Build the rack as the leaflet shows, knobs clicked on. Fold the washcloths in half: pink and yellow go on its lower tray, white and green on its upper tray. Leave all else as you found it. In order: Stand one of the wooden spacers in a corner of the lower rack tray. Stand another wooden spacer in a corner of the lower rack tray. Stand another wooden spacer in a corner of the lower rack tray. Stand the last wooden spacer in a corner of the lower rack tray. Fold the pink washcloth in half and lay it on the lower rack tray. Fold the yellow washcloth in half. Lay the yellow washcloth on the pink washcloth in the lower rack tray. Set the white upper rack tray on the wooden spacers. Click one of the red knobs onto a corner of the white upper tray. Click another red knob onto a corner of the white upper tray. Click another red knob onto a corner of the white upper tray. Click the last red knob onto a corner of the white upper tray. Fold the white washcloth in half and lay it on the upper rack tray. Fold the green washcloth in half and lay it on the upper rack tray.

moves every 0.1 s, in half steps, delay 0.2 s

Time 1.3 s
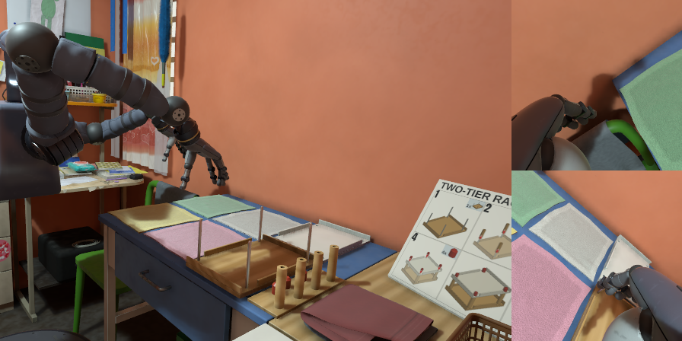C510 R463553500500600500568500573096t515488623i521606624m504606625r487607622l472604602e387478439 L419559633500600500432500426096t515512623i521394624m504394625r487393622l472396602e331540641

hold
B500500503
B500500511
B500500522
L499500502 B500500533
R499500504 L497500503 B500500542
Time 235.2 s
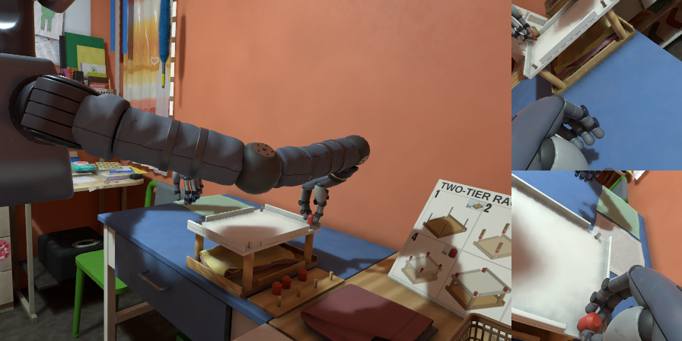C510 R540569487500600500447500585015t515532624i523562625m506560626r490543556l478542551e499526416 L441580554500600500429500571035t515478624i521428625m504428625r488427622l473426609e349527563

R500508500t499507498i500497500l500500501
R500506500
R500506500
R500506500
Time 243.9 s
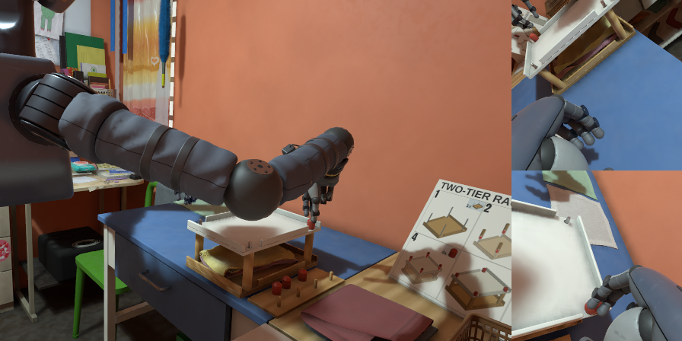C510 R538564476500600500498500600032t515523624i524570625m506570625r490540566l478539559e498529389 L441580554500600500429500571035t515478624i521428625m504428625r488427622l473426609e349527563

R491500475501536502500
R491502473500536500500
R493502473500536500500t500499500i500501500m500501500
R493504475500536500500
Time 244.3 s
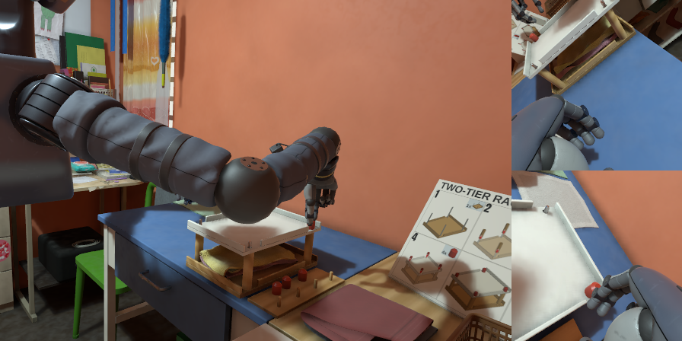C510 R536564470500600500526500597032t515523624i524570625m506570625r490540566l478539559e496527378 L441580554500600500429500571035t515478624i521428625m504428625r488427622l473426609e349527563

R494514479500534500500
R496536485500530500500
R496554491500524500500
R497566497500518500500
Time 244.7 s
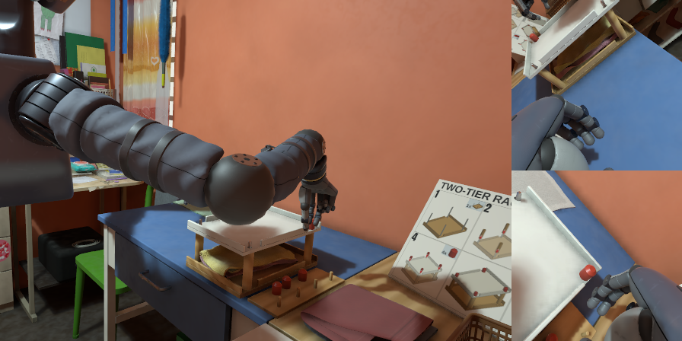C510 R535566465500600500548500588034t514523624i524571625m506571625r490540566l478539559e494525370 L441580554500600500429500571035t515478624i521428625m504428625r488427622l473426609e349527563

R498570501500512500500
R499572502500506500500
R499568502
R498560501
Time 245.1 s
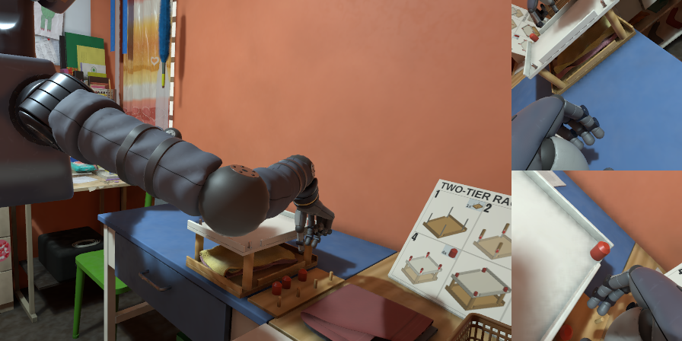C510 R534581464500600500561500579034t514522624i524571625m506571625r490540566l478539559e492529369 L441580554500600500429500571035t515478624i521428625m504428625r488427622l473426609e349527563

R498550501
R498540501
R498530501
R500518500
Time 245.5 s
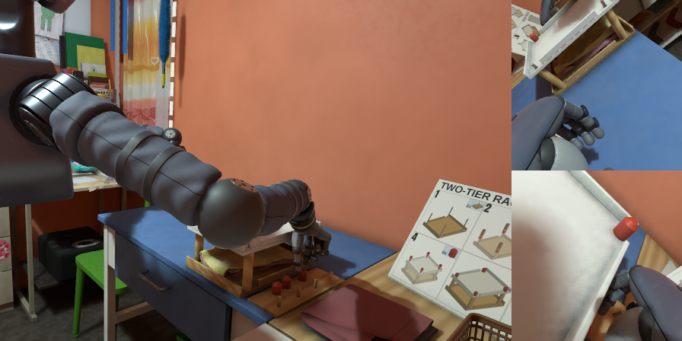C510 R534594465500600500561500579034t514522624i524571625m506571625r490540566l478539559e491534371 L441580554500600500429500571035t515478624i521428625m504428625r488427622l473426609e349527563

R502510499
hold
hold
hold
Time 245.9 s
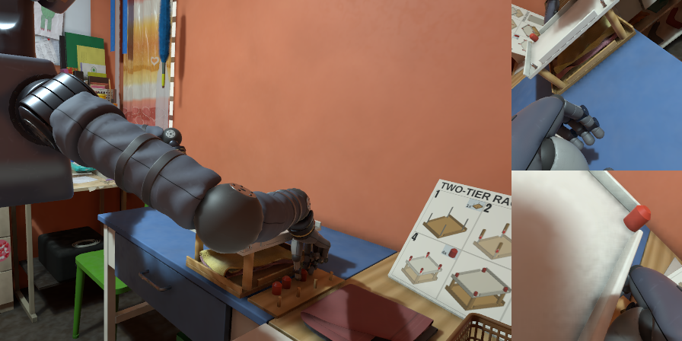C510 R534598465500600500561500579034t514522624i524571625m506571625r490540566l478539559e491536371 L441580554500600500429500571035t515478624i521428625m504428625r488427622l473426609e349527563

hold
Rt501503500i500498500m500497500
Rt501505500i500495500m500495500
Rt500505500m500495500
Rt500505500i500495500m500495500
Rt500504500i500495500m500495500
Rt500504500i500495500m500495500
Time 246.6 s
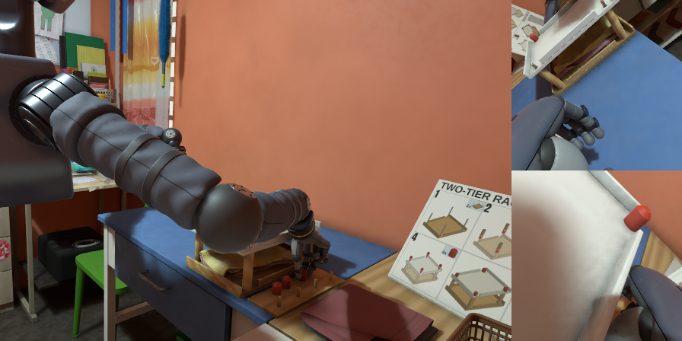C510 R534598465500600500561500579024t515527624i524567625m506566625r490540566l478539559e491536371 L441580554500600500429500571035t515478624i521428625m504428625r488427622l473426609e349527563

Rt500504500i500495500m500495500
Rt500499500i500495500m500494500
Rt500503499i499499499m500498499
Rt501509498i499498499m500498498r500500498l501501499
